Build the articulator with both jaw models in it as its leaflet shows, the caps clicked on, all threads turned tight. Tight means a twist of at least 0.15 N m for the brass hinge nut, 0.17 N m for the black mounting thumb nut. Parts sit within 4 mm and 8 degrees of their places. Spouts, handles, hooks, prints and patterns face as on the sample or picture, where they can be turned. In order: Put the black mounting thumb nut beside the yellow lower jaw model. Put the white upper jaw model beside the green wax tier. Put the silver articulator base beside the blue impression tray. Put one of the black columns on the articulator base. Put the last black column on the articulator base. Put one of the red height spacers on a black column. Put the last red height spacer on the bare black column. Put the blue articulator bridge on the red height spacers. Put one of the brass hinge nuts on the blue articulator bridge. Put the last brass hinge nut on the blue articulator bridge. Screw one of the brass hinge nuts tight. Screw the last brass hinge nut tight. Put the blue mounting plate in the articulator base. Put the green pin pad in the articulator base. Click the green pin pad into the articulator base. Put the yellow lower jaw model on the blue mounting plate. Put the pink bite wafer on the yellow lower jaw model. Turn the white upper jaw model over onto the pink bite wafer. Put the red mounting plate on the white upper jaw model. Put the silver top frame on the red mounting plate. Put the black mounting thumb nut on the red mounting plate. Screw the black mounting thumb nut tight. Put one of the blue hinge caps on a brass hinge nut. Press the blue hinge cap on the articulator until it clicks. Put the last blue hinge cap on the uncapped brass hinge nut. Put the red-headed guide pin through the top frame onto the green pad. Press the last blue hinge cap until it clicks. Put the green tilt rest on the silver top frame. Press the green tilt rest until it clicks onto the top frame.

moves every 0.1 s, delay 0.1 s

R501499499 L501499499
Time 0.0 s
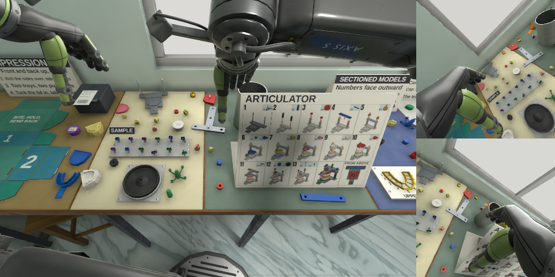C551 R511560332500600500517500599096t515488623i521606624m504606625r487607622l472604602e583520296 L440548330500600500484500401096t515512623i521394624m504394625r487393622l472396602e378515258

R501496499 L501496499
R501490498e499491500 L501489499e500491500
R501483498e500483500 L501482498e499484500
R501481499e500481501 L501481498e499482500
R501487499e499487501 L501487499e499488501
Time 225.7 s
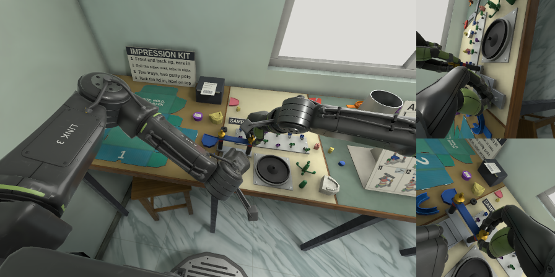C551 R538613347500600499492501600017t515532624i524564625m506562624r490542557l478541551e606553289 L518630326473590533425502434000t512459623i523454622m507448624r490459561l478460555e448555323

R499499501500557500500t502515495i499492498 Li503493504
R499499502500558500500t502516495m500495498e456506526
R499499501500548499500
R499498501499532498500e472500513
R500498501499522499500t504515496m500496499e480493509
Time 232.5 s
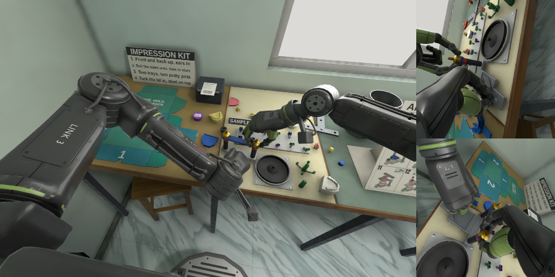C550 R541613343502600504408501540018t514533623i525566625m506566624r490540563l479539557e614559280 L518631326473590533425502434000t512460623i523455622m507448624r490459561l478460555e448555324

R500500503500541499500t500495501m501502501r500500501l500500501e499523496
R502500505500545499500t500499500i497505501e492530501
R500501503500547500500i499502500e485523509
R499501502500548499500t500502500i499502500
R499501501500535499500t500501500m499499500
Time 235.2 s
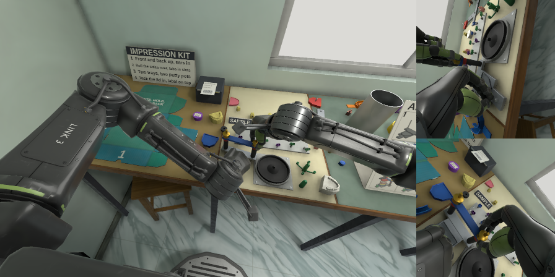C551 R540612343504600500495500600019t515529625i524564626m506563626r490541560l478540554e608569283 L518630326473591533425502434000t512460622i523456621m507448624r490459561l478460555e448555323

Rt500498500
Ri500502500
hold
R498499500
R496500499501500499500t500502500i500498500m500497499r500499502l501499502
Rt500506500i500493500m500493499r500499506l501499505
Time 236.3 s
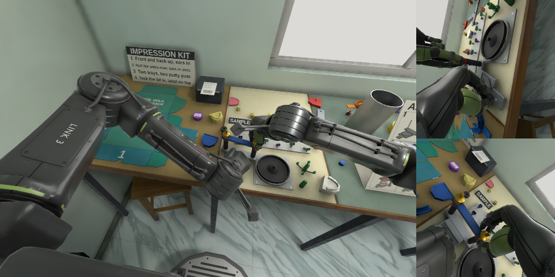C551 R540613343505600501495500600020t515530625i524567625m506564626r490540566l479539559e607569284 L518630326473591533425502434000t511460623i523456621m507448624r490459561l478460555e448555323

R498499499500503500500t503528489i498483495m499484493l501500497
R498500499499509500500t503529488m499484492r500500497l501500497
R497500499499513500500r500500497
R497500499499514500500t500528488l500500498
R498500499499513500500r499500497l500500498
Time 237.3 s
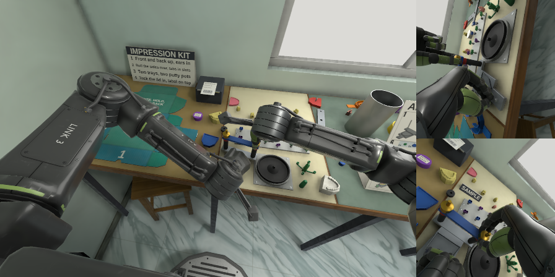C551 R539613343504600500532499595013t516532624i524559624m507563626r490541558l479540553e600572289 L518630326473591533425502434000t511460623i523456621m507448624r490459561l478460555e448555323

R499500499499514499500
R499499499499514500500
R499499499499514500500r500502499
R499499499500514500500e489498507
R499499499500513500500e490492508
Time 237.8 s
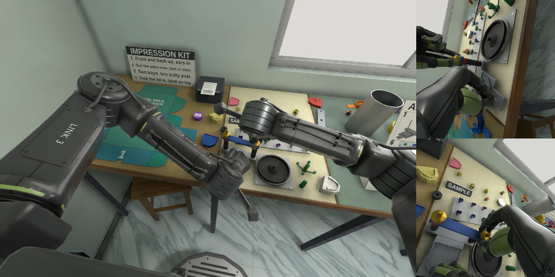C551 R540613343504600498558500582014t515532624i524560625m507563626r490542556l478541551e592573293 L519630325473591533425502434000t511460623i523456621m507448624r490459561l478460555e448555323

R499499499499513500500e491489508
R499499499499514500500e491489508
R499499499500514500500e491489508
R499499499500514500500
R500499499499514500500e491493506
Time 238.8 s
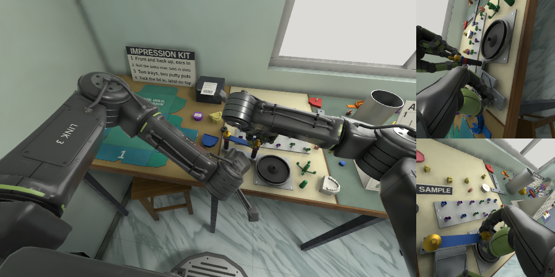C551 R540613343504600497583499555014t513533624i523559625m508564626r490543556l478541551e585565298 L519630325474591533425502434000t511460623i523456621m507448624r490459561l478460555e448555323

L494510498
Rm499478490
Rt504525490i500495499m500480491
Rt502511497i500499500m501491497
Rt501499500i500503501m501500500
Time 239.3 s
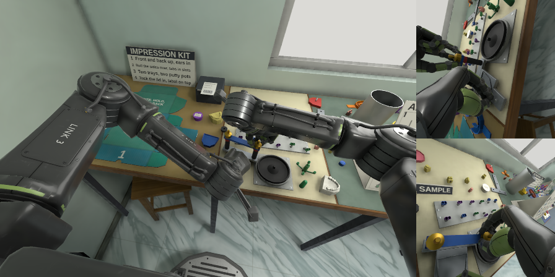C551 R540613343504600497583499555010t515534623i523555624m504564626r490543556l478541551e585565298 L519630325474591533425502434000t511460623i523456621m507448624r490459561l478460555e448555323

Rt500497500i500504500m500503500
Rt499495499i500506500m500504499
Rt499493500i500508500m501504499r500499502l500499502
Rt499493501i500510501m501503499r500498506l500498505
Rt500496501m501500500r500498504
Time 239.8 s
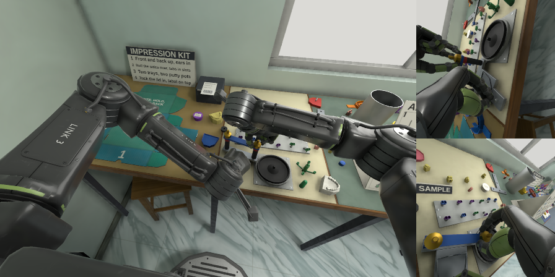C551 R540613343503600496584499555021t515529623i523561624m505569626r490543556l478541551e585565299 L518630325473591533425502434000t511460623i523456621m507448624r490459561l478460555e448555323

Rt500499501i500503501m501498500r500497504
R500499499500486501500r500498504l501499503e512485498
R501499497500467501500e530468492
R502499495500457501500l501499502
R501499496500455501500r500500502l500500502
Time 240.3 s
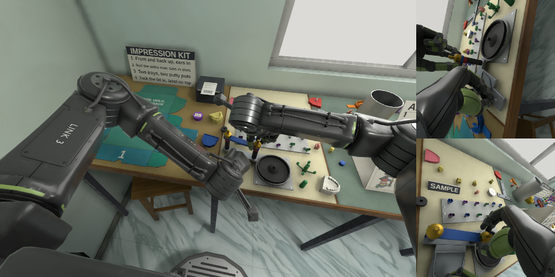C551 R540613343503600497568500573028t515525625i523568625m507568625r490539563l479538557e592559297 L519630325474591533425502434000t511460623i523456621m507448624r490459561l478460555e448555323

R500499498500455501500
R499499499500455501500r500501501
R499499499500468500500r500501501
R499498500501486500500t500503500i501501500m500497500
Rt500506500m500489500
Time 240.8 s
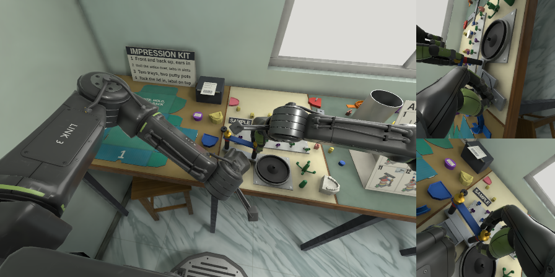C551 R540613342505600500495501600028t515525625i523568625m507568625r490540566l478538559e609555286 L518630326473591533425502434000t511460623i522456621m507448624r490459561l478460555e448555323

Rm500495500
R499500500t500505499m500500499
Ri500499500m499496498
Rt501514496i499493499m499490497r500500498l501501499
Rt502523491i498488497m499484494r500500497l501501497
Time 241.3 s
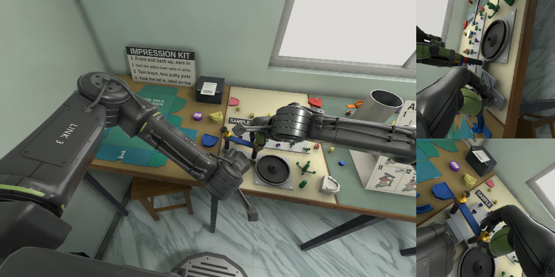C551 R540613342504600500494500600021t515530624i524568625m506565626r490540566l478538559e609555286 L518630326473591533425502434000t511460623i523456621m507448624r490459561l478460555e448555323

Rt503528488i498487496m499482492
Rr500500497
Rt502527489r500500497l501500498
Rm500484493l501500498
Rr500500497l500500498
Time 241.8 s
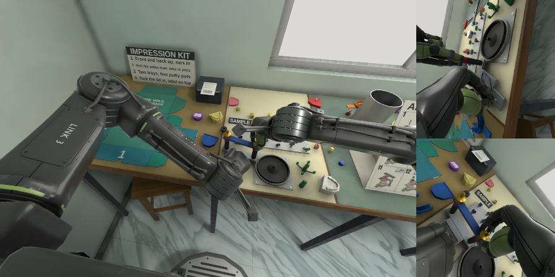C551 R540613342504600500495500600016t516532624i523565625m505562625r490540561l479539555e609555286 L518630326473591533425502434000t511460623i523456621m507448624r490459561l478460555e448555323

R498499500499500500500l500500498
hold
Rt500527489r500501498l500501498
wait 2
Rr499501498l500501499
Rt500521492i499492497m500488495r500501499
Rt500507498i500497499m500496498 Lt501498499
Rt500499500i500501500m500501500r500499501l500499501
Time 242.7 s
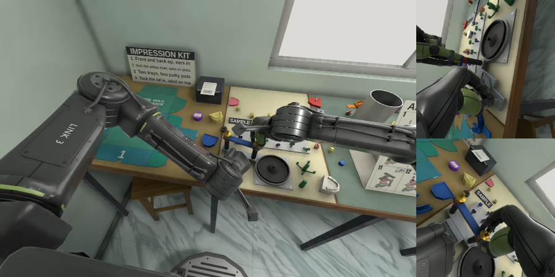C551 R540613342504600500495500600017t516532624i523565624m505562626r490542557l478541551e609555286 L518630326473591533425502434000t511460623i522456621m507448624r490459561l478460555e448555323

Rt500497500i500503500m500503500r500499501
hold
hold
Ri500499500
R498500500i500496500
R497500500501499499500t499504501i501497501m501494500r500500508l501499507
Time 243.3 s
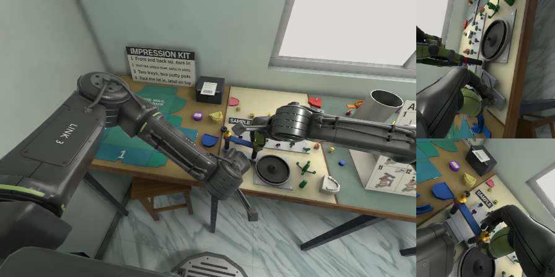C551 R540613342504600500495501600022t516529624i523567624m505566626r490540558l478540552e609555286 L518630326473591533425502434000t511460622i523456621m507448624r490459561l478460555e448555323

Ri501491501
Rt499499500i501499501m501497499
Rt501510497i500497499m500495497r500500501l500500501
Rt502522491i499493496m499490494r500500497l500500498
Rt503530487i498488495m499486493
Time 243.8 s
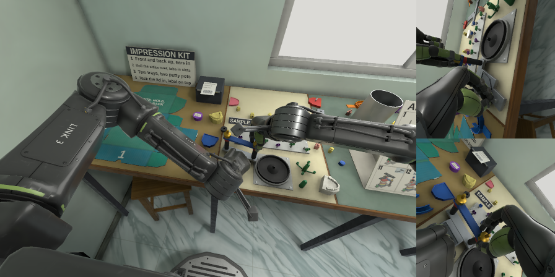C551 R540612342505600501494500600019t516530625i524565626m506563626r490540565l479539559e609555286 L518630326473591533425502434000t511460622i522456621m507448624r490459561l478460555e448555323

R499500499499501500500t503528488i498487495m499487494r500500497l501501497
R499500500500506500500t501527489i498485495m500486494r500500497
R498500500500511500500l501501498
R498500500499513500500r499500497l500500498
R498500500499513500500e489498509
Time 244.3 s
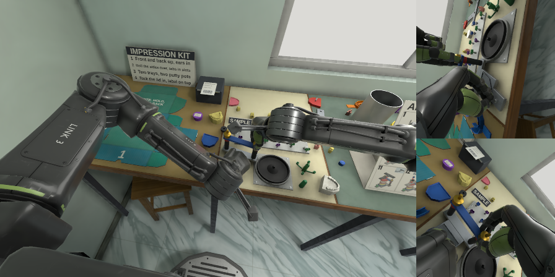C551 R540613342504600500506499600015t518532624i523563624m506562625r491540560l479540555e607556287 L518630326473591533425502434000t511460622i522456621m507448624r490459561l478460555e448555323

R498500500500514500500i499489496r500501497l500500498
R498500500500514499500
R498500500499514499500t500527489i499491497m499485493r500501498l500501498
R498499500499514500500
R499499500500514500500
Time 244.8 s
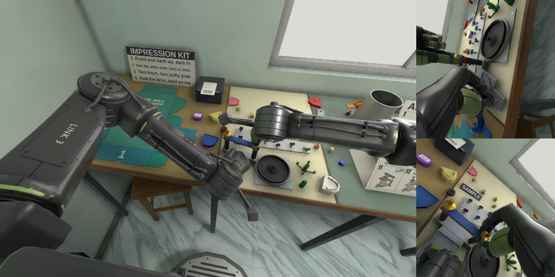C551 R540613342505600499531500595014t516532624i523560624m507563625r490541557l479541552e602556292 L518630326473591533425502434000t511460622i522456621m507448624r490459561l478460555e448555323

R499500500500514500500i499493498r500501499l500501499
R499499500499514500500
R499499500499513500500
R499499500500513500500
R499499500500514500500
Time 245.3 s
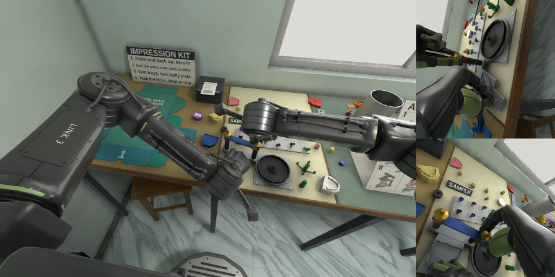C551 R540613342504600498554500584014t515533624i523560624m507564625r490542556l478542551e596558295 L518630325473591533425502434000t511460622i522456621m507448624r490459561l478460555e448555323

R499499500500514500500t503524491i499494498m499484493r499501499e489500506
R499499500500514499500t503527489i499493497m499483492e488495507
R499499500500514499500t504527489e487489508
R499499500500514500500e489487507
R499499500500514500500i498494498e490488506
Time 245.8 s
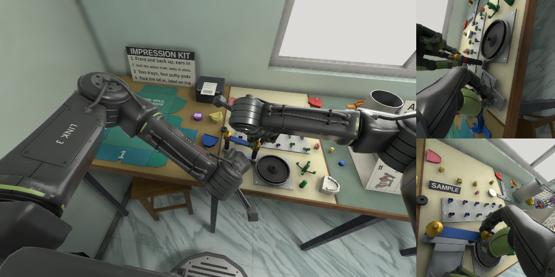C551 R540613342504600497574499567014t515533624i524560623m507564625r490543555l478542551e590557298 L518630325473591533425502434000t511460622i522456621m507448624r490459561l478460555e448555323

R499499500499513500500e491489505
R499499499499508500500
hold
Rt507526489m497481492
hold
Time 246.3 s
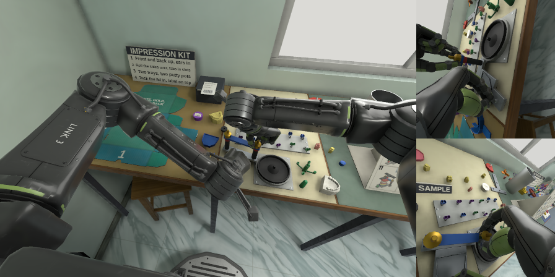C551 R540612342503600496583499555014t514533623i523560624m507565626r490543555l478542551e586552300 L518630325473591533425502434000t511460622i522456621m507448624r490459561l478460555e448555323

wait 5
Rt508527489
Rt505517495i500496499m500488496
Rt501503499i500499500m500498499
Rt500498500i500502500m500502500
Rt500496500i500504500m499504500
hold
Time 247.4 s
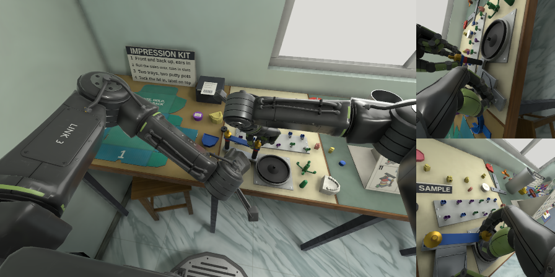C551 R540612342503600496583499555019t513531624i523562624m506567626r490543555l478542551e586552300 L518630325473591533425502434000t511460622i522456621m507448624r490459561l478460555e448555323

Rm500503500
Ri499501500
Rm500499500
R499499499501493500500m500499500e506490498
R500499497501475501500e518480493
R501498496500460501500
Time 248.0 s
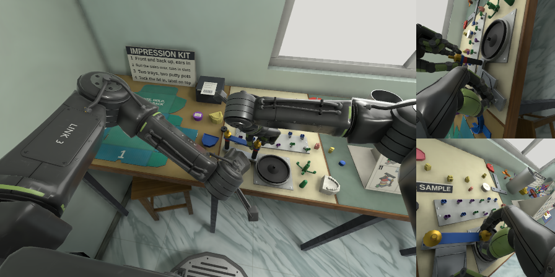C551 R540613342503600497581500558023t513529624i522565624m505569626r490543555l478542551e587551300 L518630325473591533425502434000t511460622i522456621m507448624r490459561l478460555e448555323

R501499496500455501500
R500499498500454501500
R499499498500454500500
R498499498500462500500i501497499
R499499499500480501500
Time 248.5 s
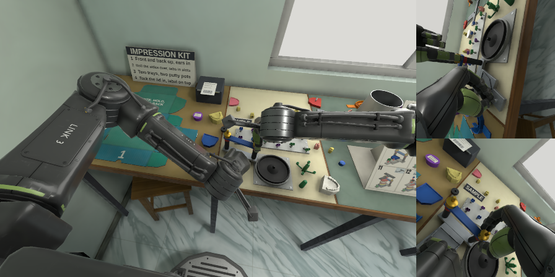C551 R540612341504600499512500599024t513529624i522566624m505569626r490543555l478542551e605546290 L518630326473591533425502434000t511460622i522456621m507448624r490459561l478460555e448555323

R499499500500494501500t502503501i501503501m501490500r500497511l501497509
Rm501488500
R497499499t501504500m501494499
Rt500505500m500500498
Rt501511497i500495499m499491496r500501499l500500499
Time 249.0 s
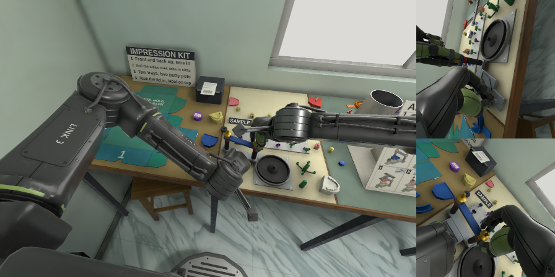C551 R540612341504600500494500600021t515531625i523570625m507565627r490540566l479539560e608546287 L518630325473591533425502434000t511460622i522456621m507448624r490459561l478460555e448555323

Rt503522491i499488497m499483493r500500497l501500497
Rt504532485i498483495m499477490
Rr500500497l501501497
Rt503531485m498478490r500500497l501501497
hold
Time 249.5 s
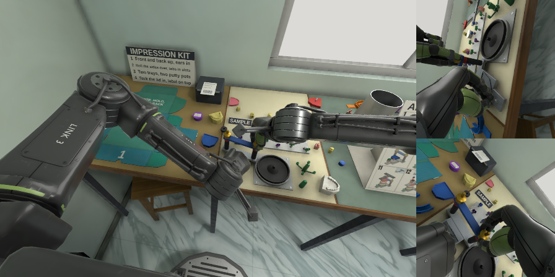C551 R540612341504600500495500600016t516534624i523566625m508564626r490540563l479539557e608546287 L518630325473591533425502434000t511460622i522457621m507448624r490459561l478460555e448555323

Rr500500497l500500498
hold
Rt502530486i499484495m503483492r500501497l500500498
hold
hold
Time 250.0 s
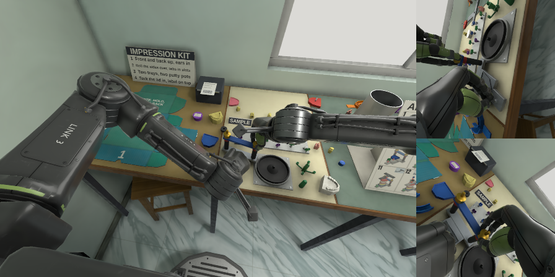C551 R540612341504600501495500600014t517535624i523567625m503560625r490540559l479540554e608546287 L518630326473591533425502434000t511460622i522456621m507448624r490459561l478460555e447555323

Rt499530486r500501498l500501498
R496500499
hold
R498499500500500500500r500502499l500501499
hold
R498499500t497530485m499483492
hold
R499499500500500500500
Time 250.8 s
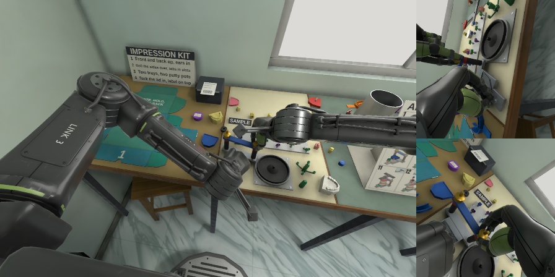C551 R541612341504600501495499600014t518535624i524566625m505561626r490543556l478541551e608546287 L518630326473591533425502434000t511460622i522456621m507448624r490459561l478460555e447555323

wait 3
Rt497524490i499487496m502486494
Rt498510497i500495499m501495498
Rt500499500i500501500m499501500
Rt500497500i499504500m498503500
Rt500497500i499505500m499503500
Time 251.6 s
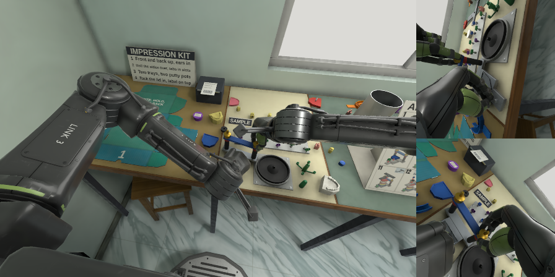C551 R541612341504600501496499600016t517533624i524567625m504562626r490543556l478542551e609546287 L518630326473591533425502434000t511460622i522456621m507448624r490459561l478460555e448555323

hold
Ri500499500
Ri500495500
Rt499498500m500503500r500499502l500499501
R495500500500499499500t499497500i501498500m502503499r500498504l500499503
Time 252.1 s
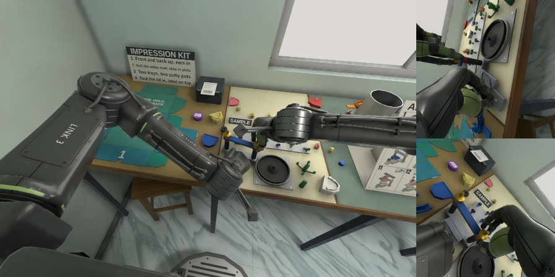C551 R541612341504600501495499600021t517530624i523569625m503564626r490543556l478542551e609546286 L518630326473591533425502434000t511460622i522456621m507448624r490459561l478460555e448555323

R491501500499498499500t498503500i501501500m503494499r500497510l501498509
Rt498503500m503494499
R496500499m501500500
Rt500503499i500498500m500497498
Rt501516495i499492498m500490496r500501498l500500498
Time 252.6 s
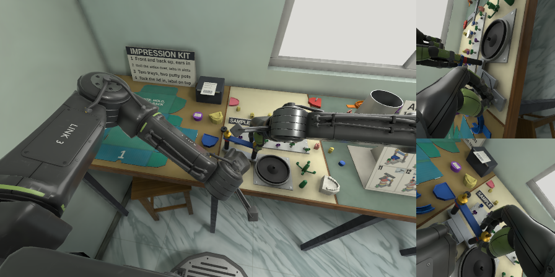C551 R539612342505600500494500600021t515531624i524568625m506565626r490540566l479539560e607546288 L518630325473591533425502434000t511460622i522456621m507448624r490459561l478460555e448555323

R498500499t503528489i498485496m499483493r500500497
Rt504532486i498482494m499481491l501500497
R498500499500505500500r500500497l501501497
R498500499499511500500i498482494r500500497
R498500499499513500500r500500497l500500498
R498500499500514500500r500500497l500500498
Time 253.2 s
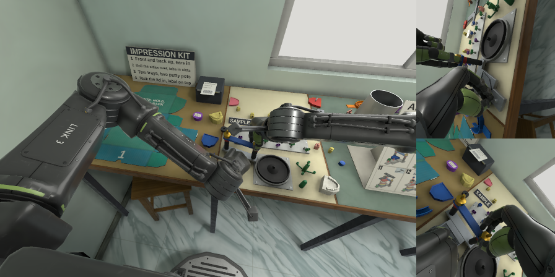C551 R539613342504600500502500600016t516533624i524566625m505563625r490540562l479540555e606547289 L518630326473591533425502434000t511460622i522456621m507448624r490459561l478460555e448555323

R498500499500514500500 Lt501498500
R498500499499514499500i498487495m500481491r500501497l500501498
R498500499499514499500e489500509
R499500499499514500500 Li504489505
R499500499499514500500i499490497m498479490r499501499l500501498 Lt501498499
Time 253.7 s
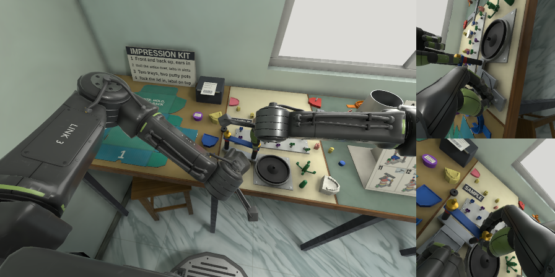C551 R539613342505600499527500596015t514534624i523562624m507565626r490541558l479541553e600548293 L518630325473591533425502434000t511460623i522456621m507448624r490459561l478460555e448555323

R498500499499514500500
R499500499500514500500t508530486m497478490
R499500499500514500500t509531486i499493498m496477490r500501499e488500507
R499499499499515500500
R498499499499514500500
